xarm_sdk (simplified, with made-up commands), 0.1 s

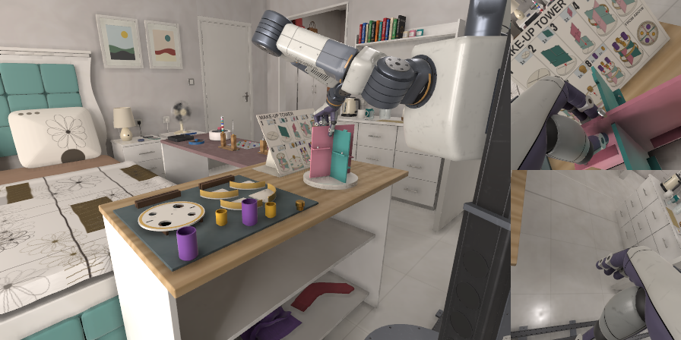R 370 -390 377, 0 0 -100, 100 0 0, 96, tips 15 -12 123, 21 106 124, 4 106 125, -13 107 122, -28 104 102. L 489 173 205, 6 -10 -99, -98 -22 -4, 1, tips 14 -37 124, 23 -52 125, 6 -53 125, -10 -43 56, -22 -41 51. Base. Camera -580 678 403, 94 -18 -29, -19 -98 -3
right.set_servo_cartesian([370.4, -389.9, 377.3, -180.0, 0.0, 90.0])
right.set_gripper_position(850)
right.move_thumb(14.9, -12.0, 123.1)
right.move_index(21.1, 105.6, 124.2)
right.move_middle(3.9, 106.3, 125.3)
right.move_ring(-12.5, 106.7, 121.6)
right.move_little(-28.1, 104.4, 102.2)
left.set_servo_cartesian([489.3, 173.0, 205.1, -177.8, -6.3, -77.7])
left.set_gripper_position(5)
left.move_thumb(14.2, -37.4, 123.9)
left.move_index(23.2, -52.4, 125.1)
left.move_middle(5.8, -53.5, 125.0)
left.move_ring(-10.0, -43.4, 55.7)
left.move_little(-21.8, -41.4, 51.3)
base.move(0.0, 0.0, 0.0)

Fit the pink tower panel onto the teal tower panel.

right.set_servo_cartesian([370.2, -390.1, 377.4, -180.0, 0.0, 90.0])
left.set_servo_cartesian([490.2, 172.7, 204.1, -178.0, -6.3, -80.2])
left.set_gripper_position(0)
left.move_thumb(15.5, -50.2, 119.1)
left.move_index(21.7, -44.7, 122.0)
left.move_middle(5.7, -50.1, 123.7)
left.move_ring(-10.1, -43.5, 55.5)
left.move_little(-21.1, -40.5, 52.1)
